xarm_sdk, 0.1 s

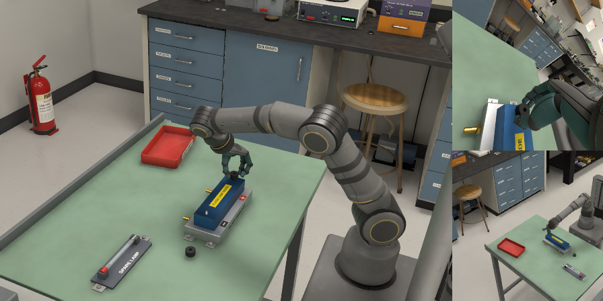R 455 -95 84, 1 0 -100, -60 -80 -1, 27, tips 13 20 105, 18 59 106, 3 60 105. Base. Camera 43 1015 842, 32 -80 -50, -92 -40 5
arm.set_servo_cartesian([455.0, -95.4, 84.4, -179.7, -0.3, -37.2])
arm.set_gripper_position(285)
arm.move_thumb(12.9, 19.5, 104.6)
arm.move_index(17.7, 58.6, 105.8)
arm.move_middle(3.2, 59.6, 105.1)
base.move(0.0, 0.0, 0.0)

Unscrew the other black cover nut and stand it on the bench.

arm.set_servo_cartesian([455.0, -93.4, 84.1, -180.2, 0.2, -56.2])
arm.set_gripper_position(181)
arm.move_thumb(12.9, 24.5, 104.6)
arm.move_index(17.7, 51.6, 105.8)
arm.move_middle(3.2, 54.6, 105.1)
base.move(0.1, 0.0, 0.0)
